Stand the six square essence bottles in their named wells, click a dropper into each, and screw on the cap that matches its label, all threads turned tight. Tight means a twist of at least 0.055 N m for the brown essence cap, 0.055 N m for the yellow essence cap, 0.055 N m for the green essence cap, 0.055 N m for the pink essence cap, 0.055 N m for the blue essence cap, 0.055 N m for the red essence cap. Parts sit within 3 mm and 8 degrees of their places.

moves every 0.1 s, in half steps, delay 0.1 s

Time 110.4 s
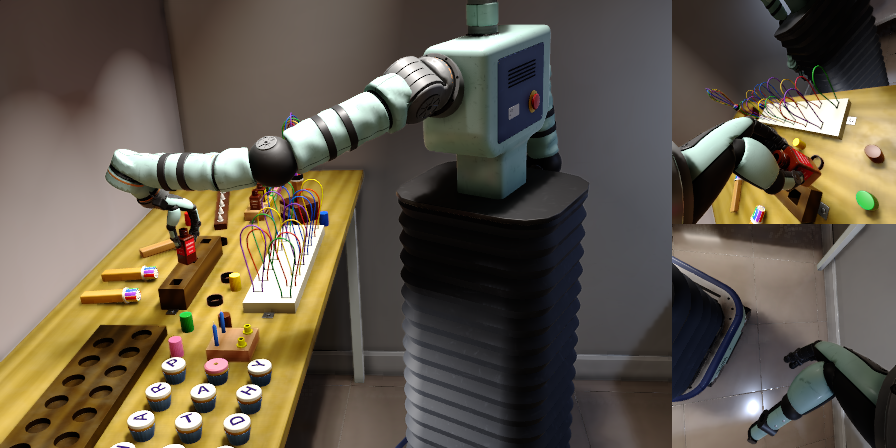C522 R611758717538570440466571561080t513490603i518589604m503590605e622648699 L410645603500600500438500422024t513481605i517444605m503444605e465596567

B529494439
B531493433
B533492429
B535491425
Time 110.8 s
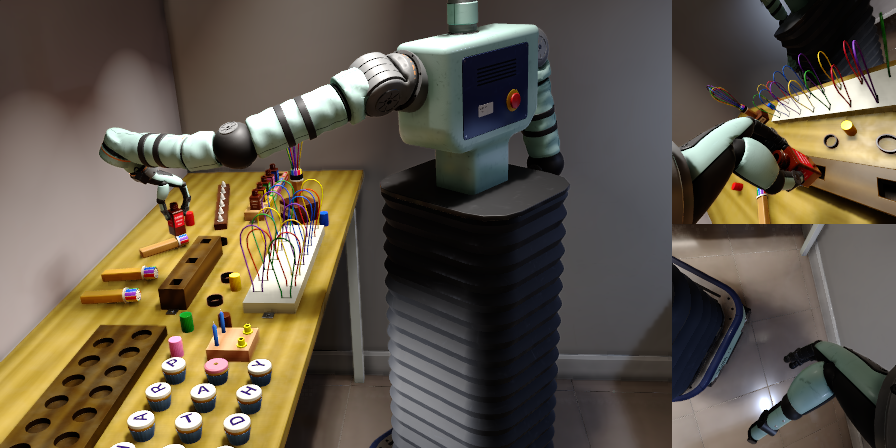C522 R616758718526570433478572567080t513490603i518589604m503590605e624648699 L397645646500600500424500436024t513481605i517444605m503444605e445596598

B537491422
B537491421
B538491421
Lt502482495m500505499 B538491420
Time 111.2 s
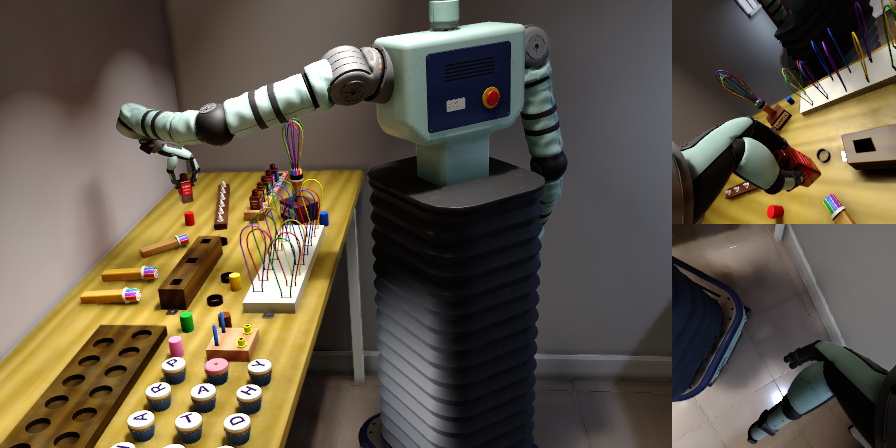C522 R624758719507570429497572570080t513490603i518589604m503590605e627648698 L394645708501600500409500459024t513481605i517444605m503444605e426596655

B537491421
B536491423
B535492425
B533493429
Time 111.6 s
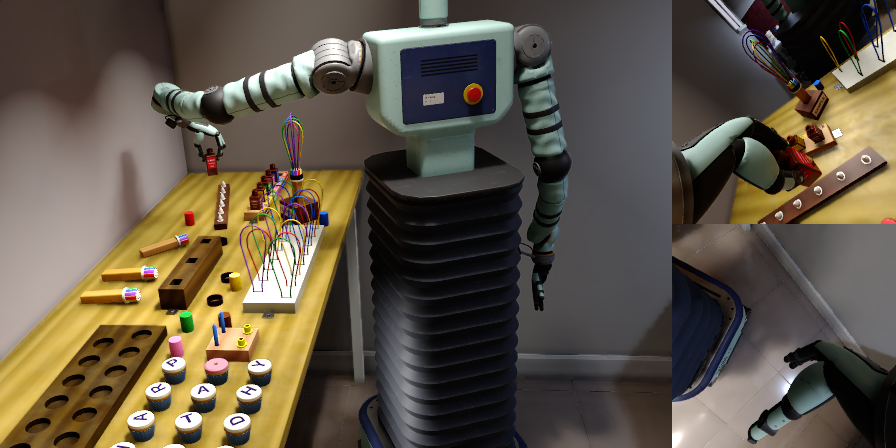C522 R631758717489570429514572568080t513490603i518589604m503590605e629648696 L405645763500600500402500482024t513480604i517444605m503443606e423596703

Lt502484496i500511497 B531493435
B529493440
B526494446
B522495453
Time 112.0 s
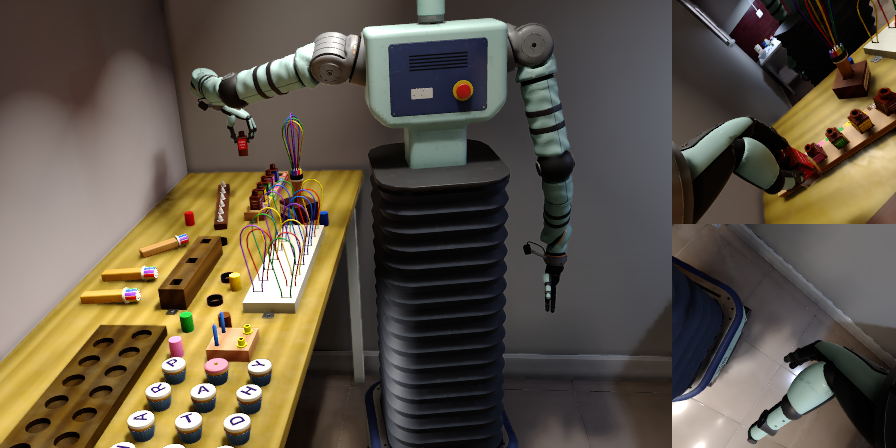C522 R636758715476570432527572564080t513490603i518589604m503590605e630648695 L423645802500600499400500500024t513481604i518444605m503443606e429596740

Lt501484496i500510497 B519496460
B515497468
B511498476
B507499484
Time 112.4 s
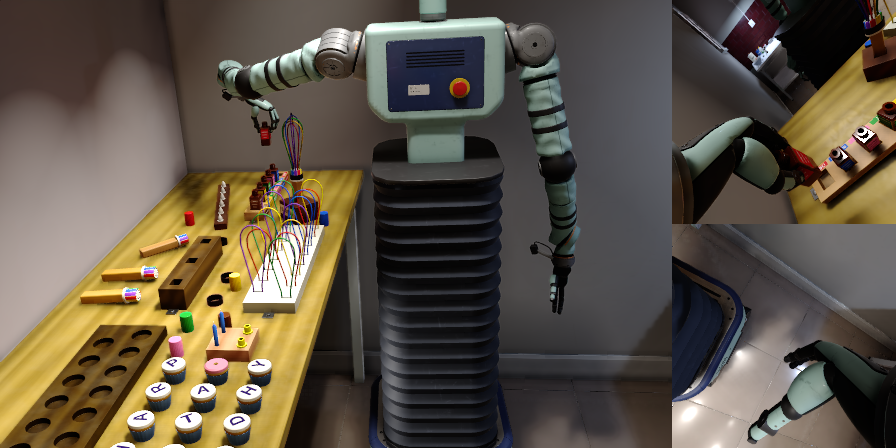C522 R639758713469570435533572561080t513490603i518589604m503590605e630648693 L436645822500600499401500511024t513481604i518444605m503443606e435596759

hold
hold
hold
hold
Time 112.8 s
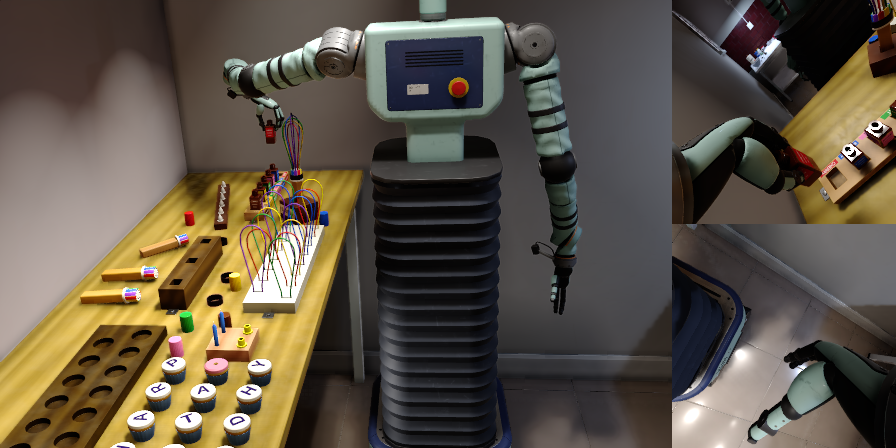C522 R639758712469570436534572561080t513490603i518589604m503590605e630648693 L437645824500600500401500512024t513481604i518444605m503443606e436596762

hold
hold
hold
hold
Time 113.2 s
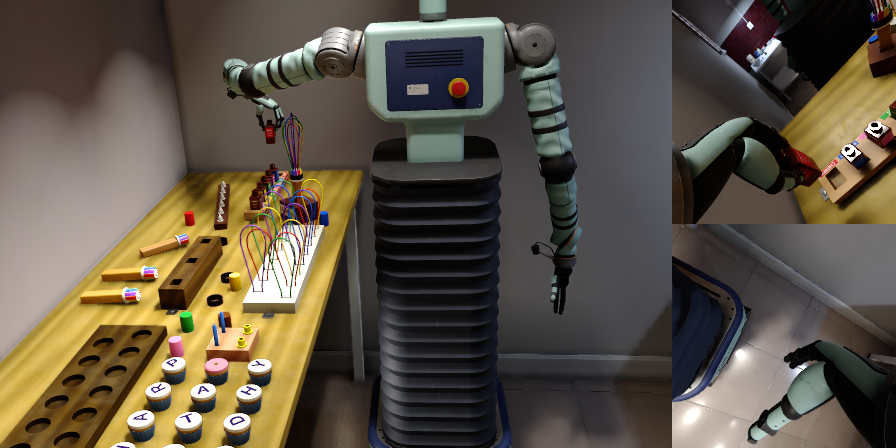C522 R639758713469570435534572561080t513490603i518589604m503590605e630648694 L437645824500600500401500512024t513481604i518444605m503443606e436596762

hold
L504500498498484503500
L506508499494466506500
L506516499491450506500
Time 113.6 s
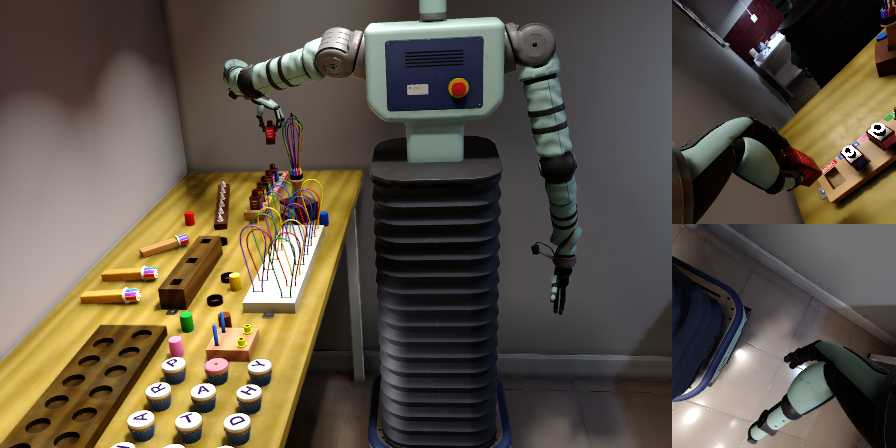C522 R639758713469570436534572561080t513490603i518589604m503590605e630648694 L438647824498600497400498499024t513481604i518444605m503443606e435597759

L506522499491438506500
L506528499492432504500
L503534499492432502500
L503536499490432501500
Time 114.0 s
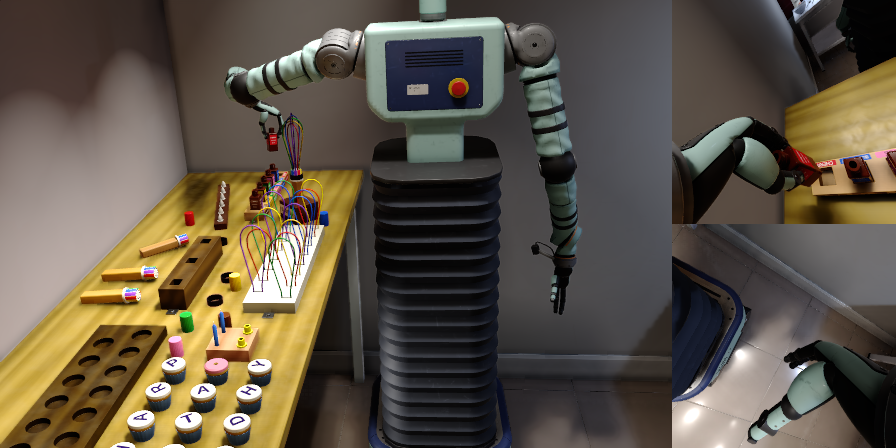C522 R639758713469570436534572561080t513490603i518589604m503590605e630648694 L438654824498599489413493452024t513481604i518444605m503443606e431599750

L504538501490432501500
L503538499491432499500
L501536498492432497500
L500532500492434497500
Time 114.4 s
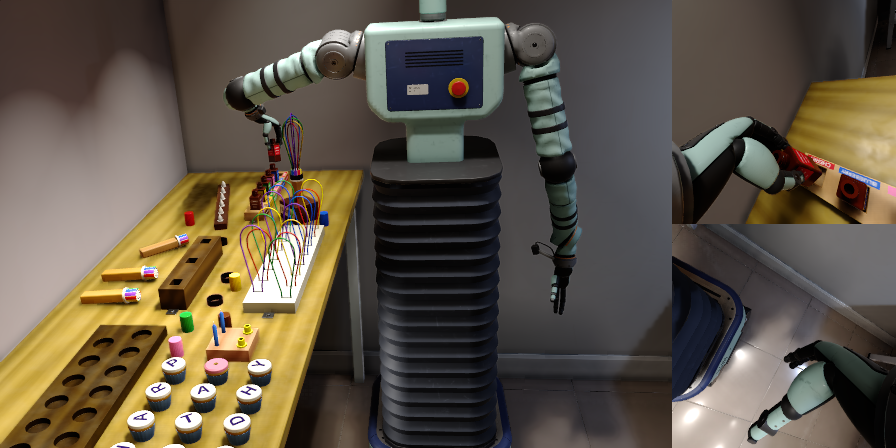C522 R639758713469570436534572561080t513490603i518589604m503590605e630648694 L439663824507598482448488415024t513481604i518444605m503443606e429601743

L500530500492438494500
L501522498492450494500
L499514497493464496500
L500504500498482496500
